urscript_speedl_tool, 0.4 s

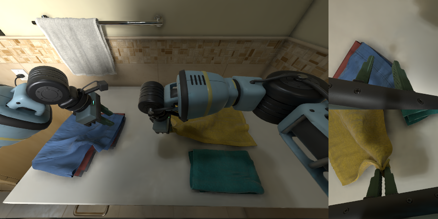R 22 391 275, 27 94 20, -12 24 -96, 8. L -219 340 282, 26 92 28, 34 18 -92, 39. Base. Head 0 46. Camera 1259, 0 72 70, 100 0 0

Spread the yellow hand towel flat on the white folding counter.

speedl(in_tool([-0.004, 0.003, 0.003, -0.01, 0.00, -0.01]), a=5) # right
rq_move(244) # right
speedl(in_tool([0.000, 0.000, 0.000, 0.00, 0.00, 0.00]), a=5) # left
rq_move(164) # left
set_base([0.000, 0.000, 0.000])
set_head([0.00, 0.00])
